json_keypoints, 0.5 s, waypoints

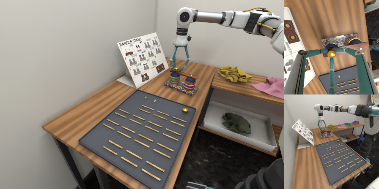R 512 -428 121, 0 0 -100, -66 75 0, 35, tips 0 -23 199, 21 12 199, -21 12 199. Camera 270 389 485, 42 -71 -56, -85 -52 1
{"arm": {"points": [512.4, -427.7, 240.9, 530.3, -447.9, 120.8, 494.1, -407.1, 121.0], "thumb": [0.0, -23.5, 199.3], "index": [20.8, 11.6, 199.0], "middle": [-20.6, 11.9, 199.3]}}

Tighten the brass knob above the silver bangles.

{"arm": {"points": [512.4, -425.9, 240.4, 536.6, -412.6, 120.5, 488.9, -440.2, 120.4], "thumb": [0.0, -24.0, 199.2], "index": [20.3, 11.2, 198.9], "middle": [-20.7, 12.0, 199.2]}}
